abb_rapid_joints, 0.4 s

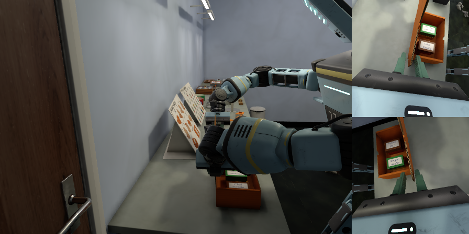R joints 111 50 -107 92 130 -51 -64, 522 -172 159, 2 66 -75, 100 -3 -1, 24. L joints 108 44 -103 86 131 -54 -67, 539 140 162, -2 -68 -73, -100 3 0, 24. Torso joints 469. Base. Camera 558 873 552, 14 -95 -27, -99 -13 -4
T_ROB_R: MoveAbsJ [110.9,49.7,-106.7,92.1,129.6,-50.8,-64.2], vmax, fine, tool0;
T_ROB_R: g_MoveTo 24.1;
T_ROB_L: MoveAbsJ [108.3,43.6,-103.0,85.9,131.1,-53.6,-67.3], vmax, fine, tool0;
T_ROB_L: g_MoveTo 24.0;
Set_torso [469.5];
Set_base [0.0,0.0,0.0];

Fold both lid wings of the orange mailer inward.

T_ROB_R: MoveAbsJ [110.9,49.7,-106.7,92.1,129.7,-50.9,-64.2], vmax, fine, tool0;
T_ROB_R: g_MoveTo 0.0;
T_ROB_L: MoveAbsJ [108.1,43.7,-103.0,85.9,131.0,-53.6,-67.4], vmax, fine, tool0;
T_ROB_L: g_MoveTo 0.0;
Set_base [0.0,-0.1,0.0];
